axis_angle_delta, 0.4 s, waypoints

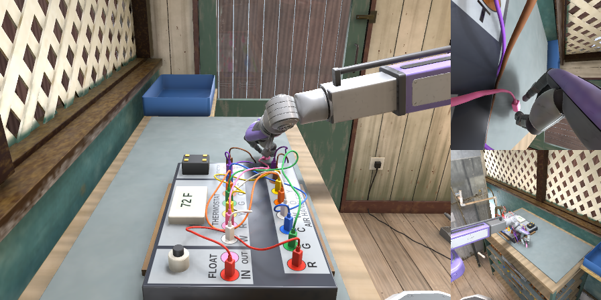R 658 -131 42, -40 -47 -79, 76 -65 0, 8, tips 15 28 122, 15 67 123, 6 36 87, -9 31 78, -18 32 70. Base. Camera 790 829 467, -2 -92 -40, -100 2 0

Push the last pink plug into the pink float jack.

position: 0.0 0.0 -1.6; rotation: -0.64 0.52 0.57 1.7; gripper: 0.2; thumb: 0.0 0.6 0.0; index: 0.0 -0.4 -0.1; middle: 0.0 0.1 0.0; ring: 0.0 0.0 -0.1; little: 0.0 0.0 -0.1
base: 0.0 0.0 0.0
